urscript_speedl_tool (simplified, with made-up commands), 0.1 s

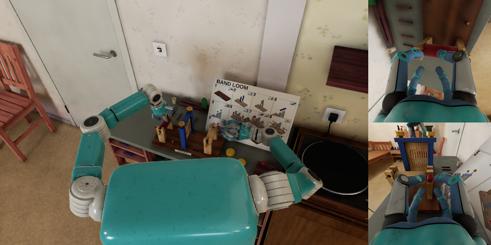R 120 1006 910, -93 6 36, 30 71 64, 30, tips 0 -21 123, 21 0 123, 0 22 123, -21 0 123. L -179 965 983, 11 95 29, 41 22 -88, 40, tips 0 28 124, 26 0 123, 0 -26 123, -28 0 124. Base. Camera 1125, -6 72 69, 100 8 0

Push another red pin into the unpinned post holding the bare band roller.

right: speedl(in_tool([0.000, 0.001, 0.004, 0.00, 0.00, 0.00]), a=5)
right: rq_move(195)
right: set_thumb([0.000, 0.000, 0.000])
right: set_index([0.000, 0.000, 0.000])
right: set_middle([0.000, 0.000, 0.000])
right: set_ring([0.000, 0.000, 0.000])
left: speedl(in_tool([0.000, 0.000, 0.000, 0.00, 0.00, 0.00]), a=5)
left: rq_move(175)
left: set_thumb([0.000, 0.000, 0.000])
left: set_index([0.000, 0.000, 0.000])
left: set_middle([0.000, 0.000, 0.000])
left: set_ring([0.000, 0.000, 0.000])
set_base([0.000, 0.000, 0.00])
